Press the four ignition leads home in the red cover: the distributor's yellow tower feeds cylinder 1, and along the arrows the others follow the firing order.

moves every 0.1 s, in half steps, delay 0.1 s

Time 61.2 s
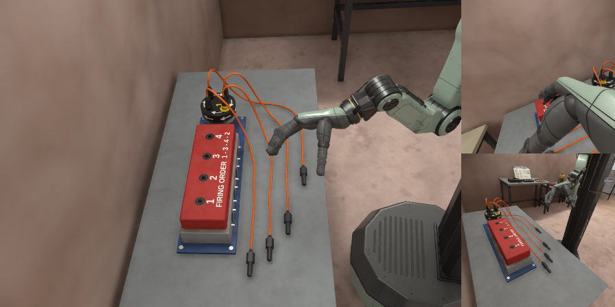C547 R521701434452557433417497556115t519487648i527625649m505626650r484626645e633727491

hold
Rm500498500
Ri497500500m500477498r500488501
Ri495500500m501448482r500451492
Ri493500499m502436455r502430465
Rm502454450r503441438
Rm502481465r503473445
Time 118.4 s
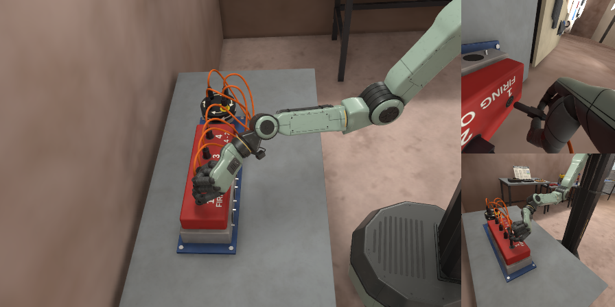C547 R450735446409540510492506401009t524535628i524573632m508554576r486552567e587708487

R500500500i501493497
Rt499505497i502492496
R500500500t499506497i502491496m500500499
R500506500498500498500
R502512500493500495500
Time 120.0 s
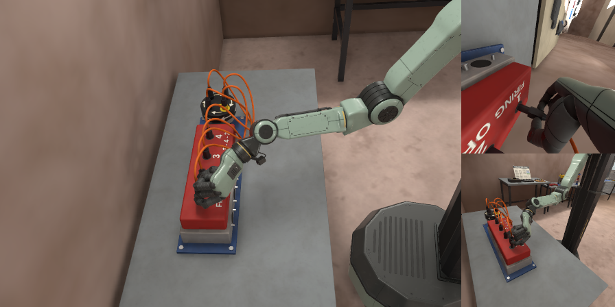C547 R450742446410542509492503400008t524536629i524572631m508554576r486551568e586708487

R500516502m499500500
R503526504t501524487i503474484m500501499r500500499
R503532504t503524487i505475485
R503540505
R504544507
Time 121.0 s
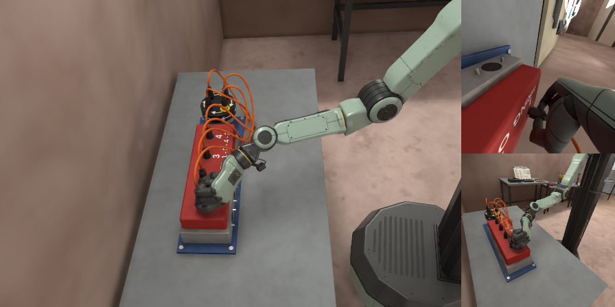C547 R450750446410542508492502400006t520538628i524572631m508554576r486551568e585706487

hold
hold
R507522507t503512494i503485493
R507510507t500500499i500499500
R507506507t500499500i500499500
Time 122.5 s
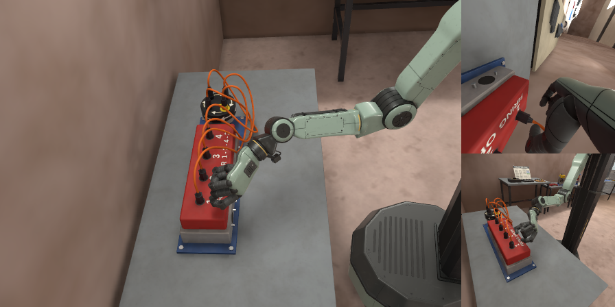C547 R463739445410542509492503400029t521522630i522589630m508552587r487549576e599716489

R556426495t501501499
R548430496m500500501r500500501
R540440496
R532448496
R526458497
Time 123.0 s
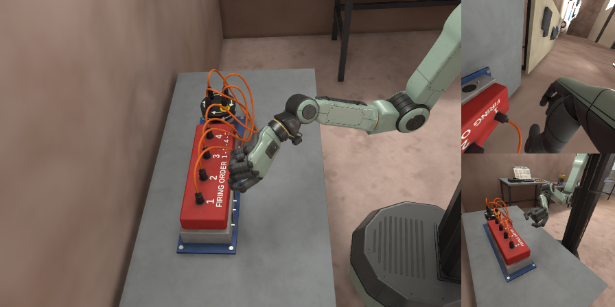C547 R478720444410542509492503400029t522523629i522590630m508553589r487549580e608720489

R514476499
R504492499
hold
hold
hold
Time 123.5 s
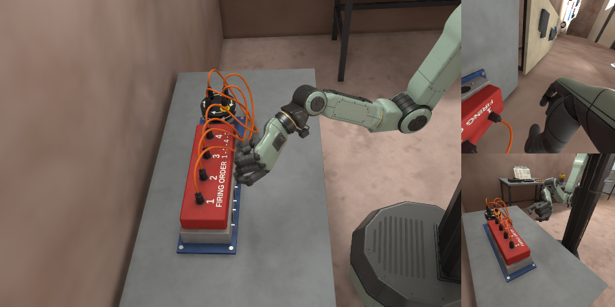C547 R481714444410542509492503400029t522523629i522590630m508553590r487549580e609721489

hold
hold
hold
hold
hold
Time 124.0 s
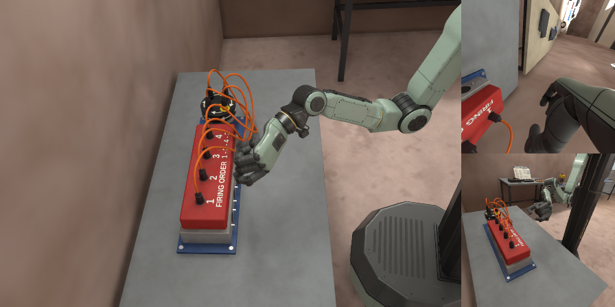C547 R481715444410542509492503400029t522523629i522590630m508553590r487549580e609720489

hold
hold
hold
hold
hold
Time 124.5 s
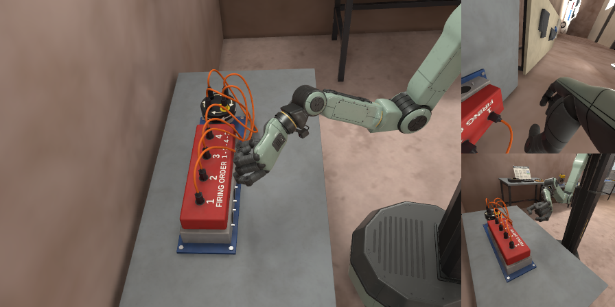C547 R481715444410542509492503400029t522523629i522590630m508553590r487549580e609720489

done
